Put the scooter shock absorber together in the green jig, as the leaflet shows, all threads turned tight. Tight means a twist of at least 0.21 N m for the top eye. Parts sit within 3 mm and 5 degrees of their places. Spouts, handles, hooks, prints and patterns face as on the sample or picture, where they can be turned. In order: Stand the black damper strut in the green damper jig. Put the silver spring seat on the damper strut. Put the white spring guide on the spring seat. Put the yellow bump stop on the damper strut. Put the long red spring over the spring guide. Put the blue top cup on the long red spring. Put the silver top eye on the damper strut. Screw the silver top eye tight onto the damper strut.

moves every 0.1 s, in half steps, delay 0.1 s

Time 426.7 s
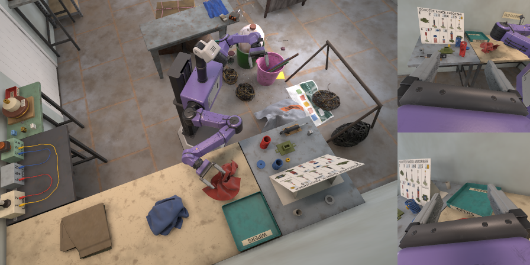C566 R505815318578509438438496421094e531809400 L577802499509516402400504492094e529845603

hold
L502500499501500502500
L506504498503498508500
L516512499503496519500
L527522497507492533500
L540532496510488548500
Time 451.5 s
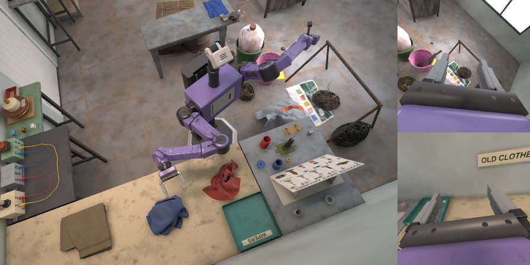C566 R450794299544509411410496456094e509788362 L665785542556547568582481446060e575748446

hold
hold
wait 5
B500500499
B500500494
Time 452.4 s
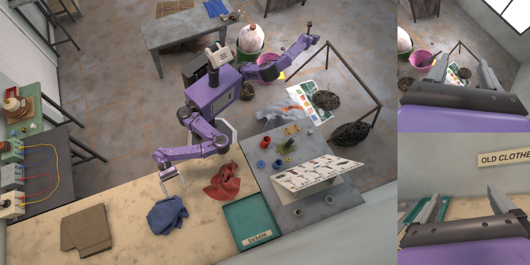C566 R450794299544509411410496456094e509788362 L665785542556546569582481446060e575749446

B500500487
B500500478
L499500497502500501500 B500500471
R497500501 B500500463
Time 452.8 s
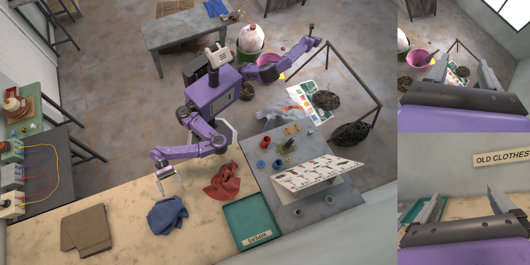C566 R443794301540509409409496460094e505788361 L668785535559547566580481443060e574749444

R497500501 B500500457
R497500501 L501500498 B500500451
B500500445
R497500501 B500500439
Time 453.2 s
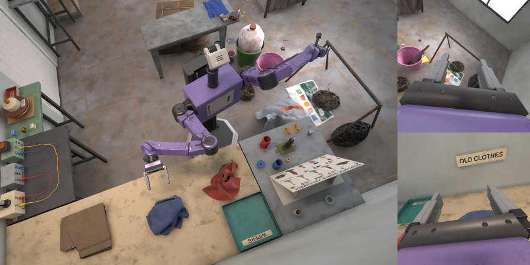C566 R423794308528509405404496471094e493788360 L676785513566546559572481433060e572749434

L499500497 B500500433
B500500428
B501500424
B501500420
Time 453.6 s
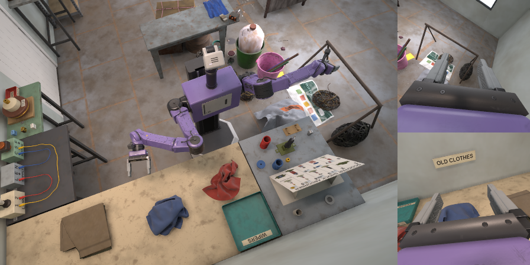C566 R394794325510509401401496490094e474788362 L681785477576546545558481421060e564749420

R498500500 L500498500 B500500417
B500500413
B500500411
B501500410
